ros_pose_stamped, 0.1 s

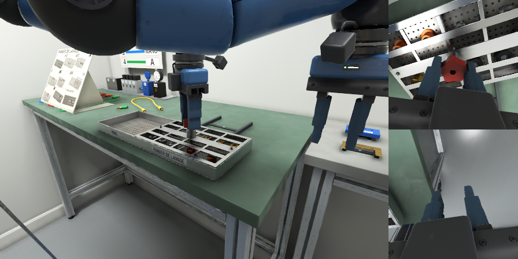R 491 -486 96, -1 0 -100, 2 -100 0, 34. L 466 -207 73, 0 0 -100, 48 88 0, 36. Base. Camera 131 -497 224, 72 60 -36, 64 -77 -2
right_pose: {position: {x: 0.4911, y: -0.4859, z: 0.0955}, orientation: {x: -1.000, y: -0.012, z: 0.003, w: 0.001}}
right_gripper: {position: 0.0342}
left_pose: {position: {x: 0.4658, y: -0.2071, z: 0.0733}, orientation: {x: 0.246, y: 0.969, z: 0.000, w: 0.000}}
left_gripper: {position: 0.0358}
base: {forward: 0.0000, left: 0.0000, turn_left: 0.000}

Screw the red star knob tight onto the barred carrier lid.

right_pose: {position: {x: 0.4907, y: -0.4862, z: 0.0955}, orientation: {x: -1.000, y: -0.012, z: 0.003, w: 0.001}}
left_pose: {position: {x: 0.4650, y: -0.2079, z: 0.0740}, orientation: {x: 0.244, y: 0.970, z: -0.001, w: 0.000}}
left_gripper: {position: 0.0468}
base: {forward: -0.0001, left: 0.0001, turn_left: 0.000}
